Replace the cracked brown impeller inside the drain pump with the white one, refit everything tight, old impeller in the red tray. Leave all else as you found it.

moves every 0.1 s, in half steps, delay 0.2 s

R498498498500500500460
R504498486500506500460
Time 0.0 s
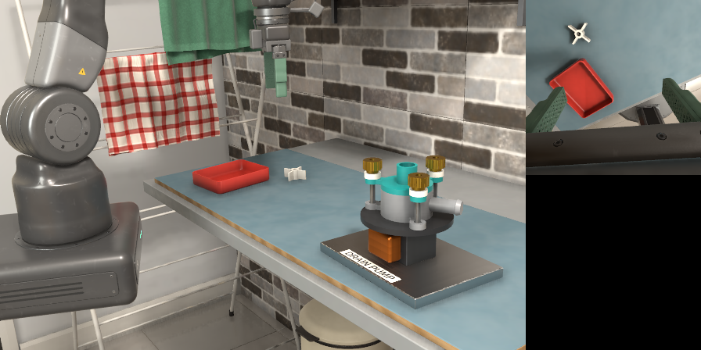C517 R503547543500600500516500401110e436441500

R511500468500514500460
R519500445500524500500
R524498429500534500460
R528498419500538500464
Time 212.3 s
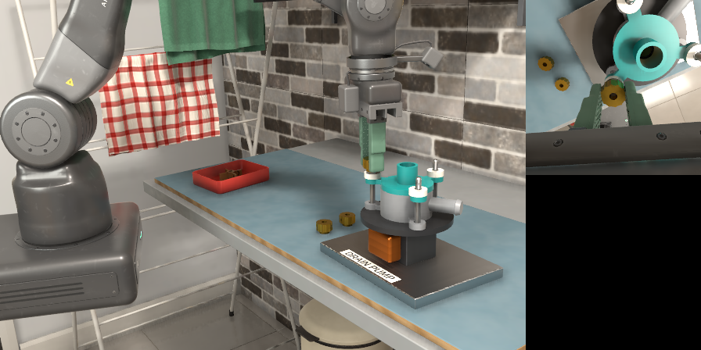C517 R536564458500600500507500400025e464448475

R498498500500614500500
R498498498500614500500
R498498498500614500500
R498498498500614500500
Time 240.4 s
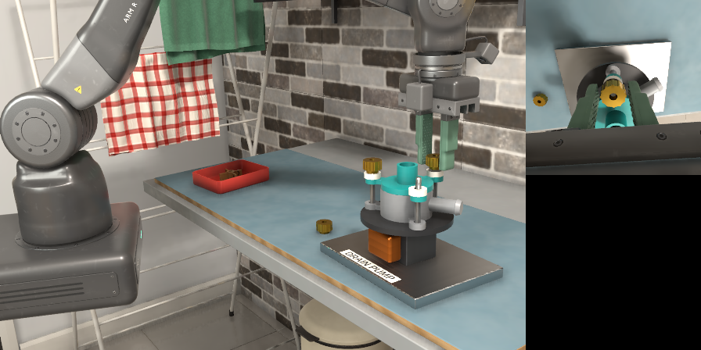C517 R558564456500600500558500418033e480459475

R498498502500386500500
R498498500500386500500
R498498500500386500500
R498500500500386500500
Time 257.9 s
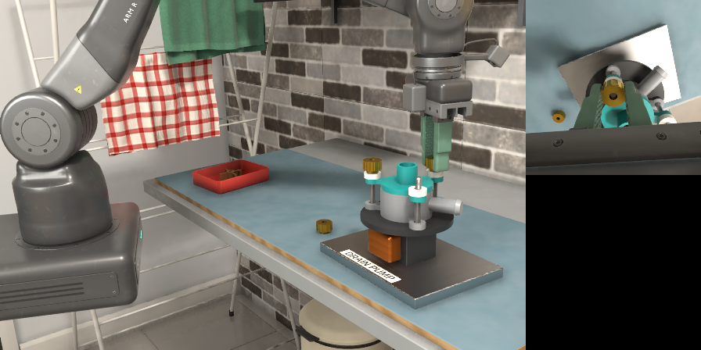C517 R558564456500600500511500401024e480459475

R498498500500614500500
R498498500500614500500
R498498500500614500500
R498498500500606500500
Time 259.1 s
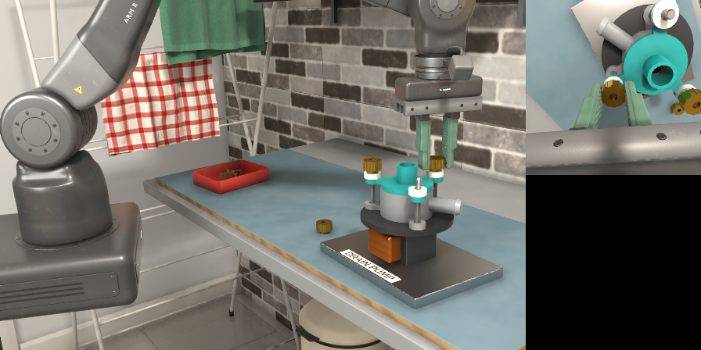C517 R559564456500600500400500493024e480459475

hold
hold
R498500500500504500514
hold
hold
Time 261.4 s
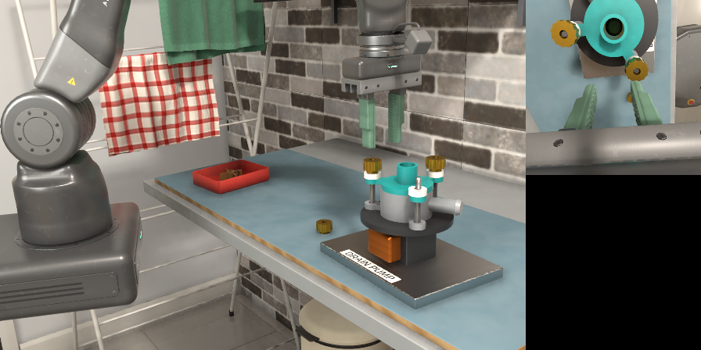C517 R539557465501600500413500450038e462448478

R465530527500464500500
R469538527500464500500
R473544527500464500500
R475548527500464500500
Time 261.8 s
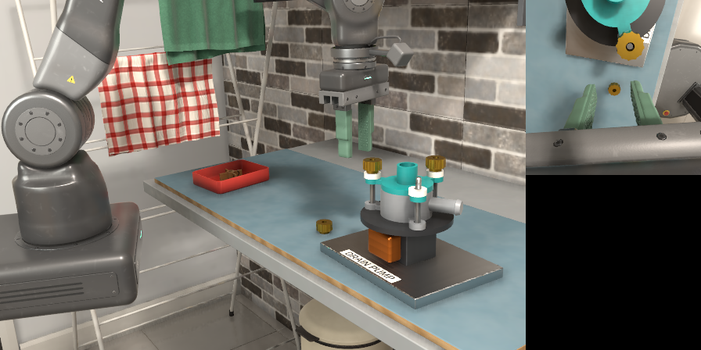C517 R531562471500600500430500429038e459446481

R477550527500464500500
R477550527500464500500
R479550527500464500500
R479550527500464500500
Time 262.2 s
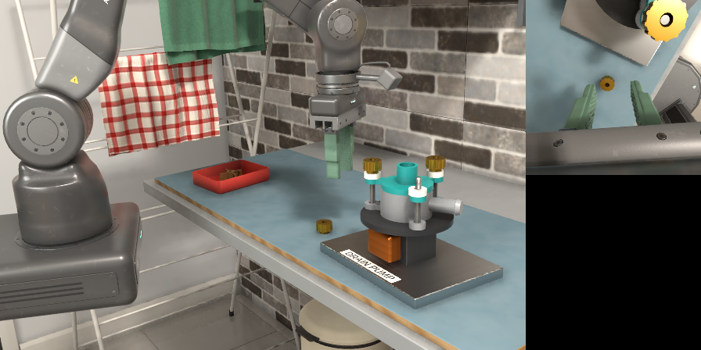C517 R526572477500600500451500413038e461447484

R479552525500464500500
R482550518500464500500
R488548510500468500500
R494534506502480500500
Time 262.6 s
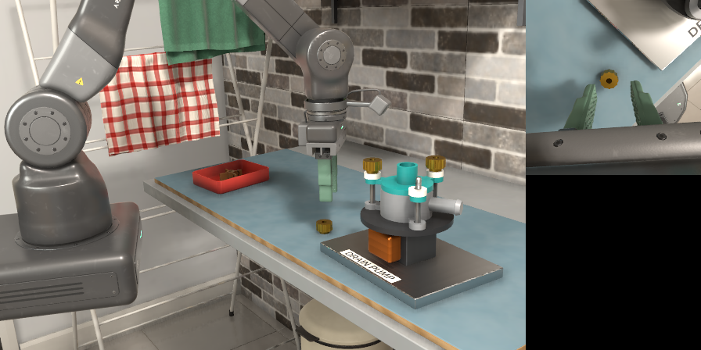C517 R521583482500600499476499403038e466450488

R496520502502492500500
R498508500500498498500
hold
R498498500500500500500
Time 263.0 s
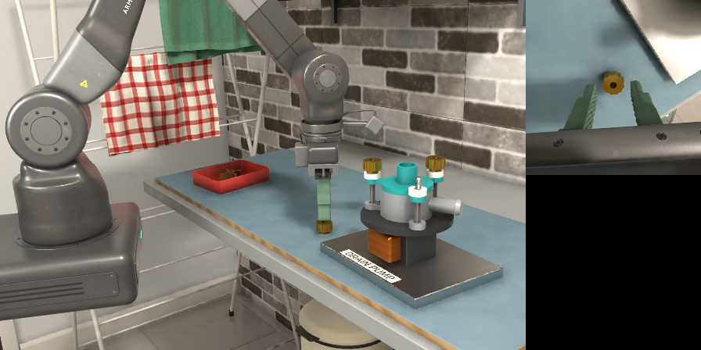C517 R520591484500600500492500400038e471454490

hold
hold
R498512500
R498524500
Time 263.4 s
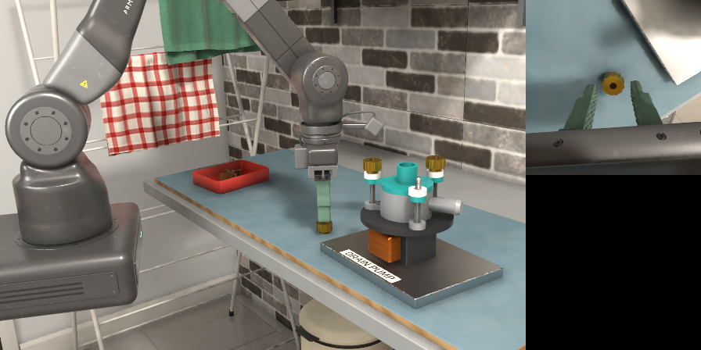C517 R520592484500600500493500400038e472454490

R498530500
R500526500
R498516500
hold
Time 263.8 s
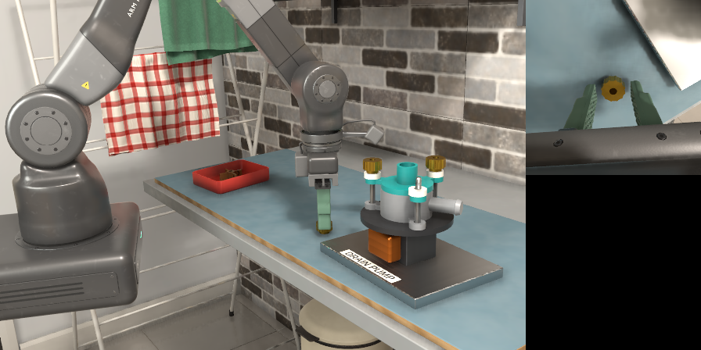C517 R520596484500600500492500400038e475456491

hold
R500498500500500500462
hold
R498500498
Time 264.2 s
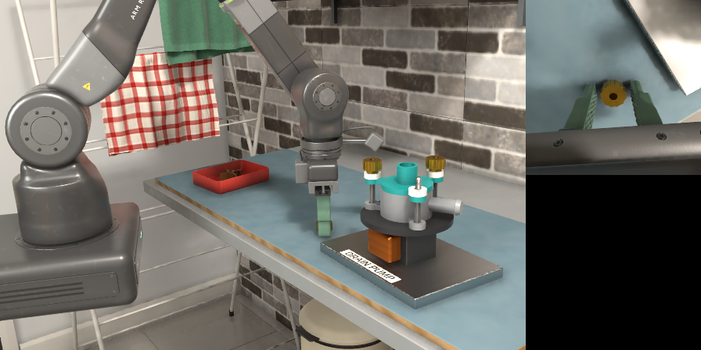C517 R520598484500600500492500400038e477458491

hold
hold
hold
hold
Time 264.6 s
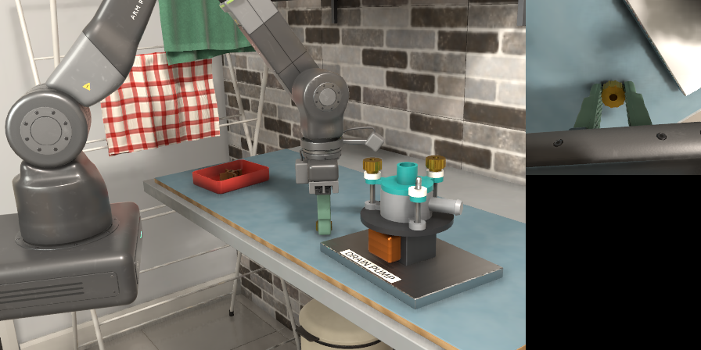C517 R520598484500600500492500400024e477458491

hold
R498482500500492500500
R500460500500484500500
R502436498500476498500
R504422492500468500500
R512420482500464500500
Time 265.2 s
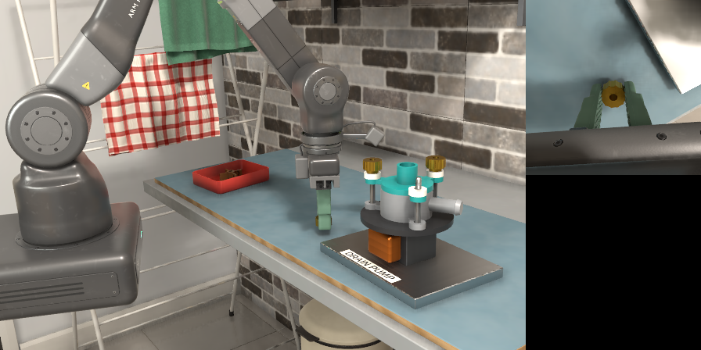C517 R520594484500600500498500400024e474455490

R521424471500464500500
R527426463500466500500
R527426461500466500500
R527428461500464500500
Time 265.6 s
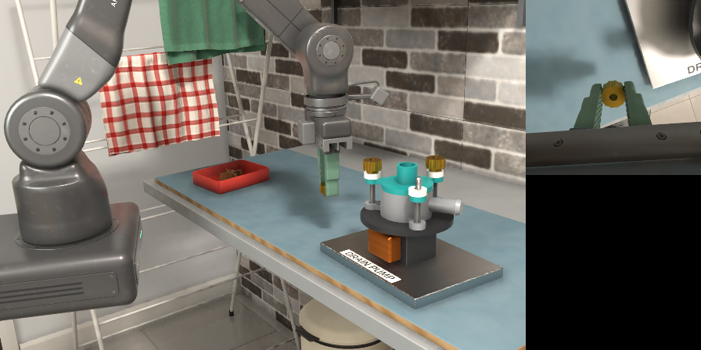C517 R523578480500600500523500403024e463448486

R529430461498464500500
R531440455498464500500
R531452447500464500500
R532468439500464500500
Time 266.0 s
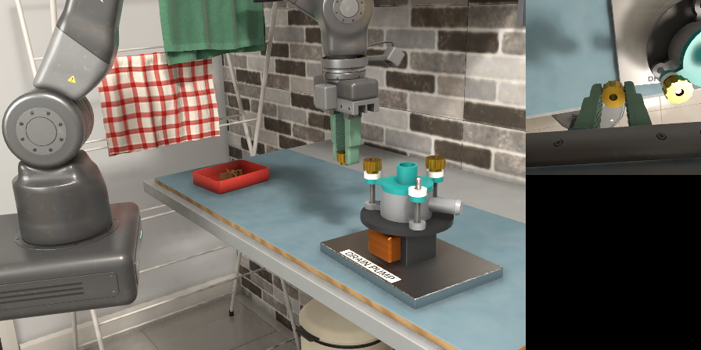C517 R529563472500600500547500412024e458445481

R534480433500464500500
R534492427500464500500
R536496423500466500500
R536500421498466498500
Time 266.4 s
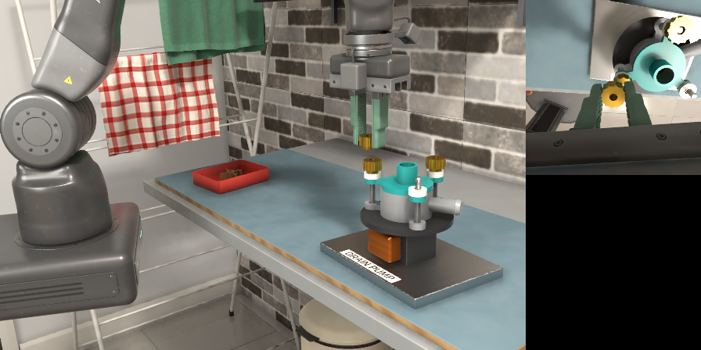C517 R536556459500600501569500428024e460447476

R534500425498464498500
R528506437500466498500
R521512451500472500500
R511514474498484500500
